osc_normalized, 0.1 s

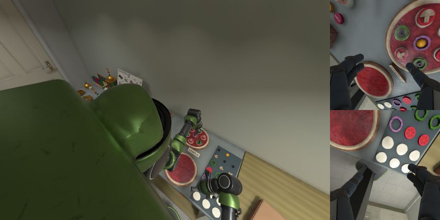R 330 106 1013, 3 -3 -100, 80 -59 4, 100, tips 0 -59 146, 12 58 146, -12 58 147. L 506 472 995, -28 11 -95, 88 -36 -30, 94, tips 0 56 145, 12 -54 147, -12 -55 146. Base. Head 62 45. Camera 72 75 1826, 33 62 -71, 88 -47 0

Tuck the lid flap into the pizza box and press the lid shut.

[0.000, 0.000, 0.000, 0.000, 0.000, 0.000, -0.57, 0.000, 0.000, 0.000, 0.000, 0.000, 0.000, 0.000, 0.000, 0.000, -0.032, 0.097, -0.009, -0.006, -0.017, 0.023, -0.49, 0.000, 0.000, 0.000, 0.000, 0.000, 0.000, 0.000, 0.000, 0.000, 0.000, 0.000, 0.000, 0.000, 0.000]
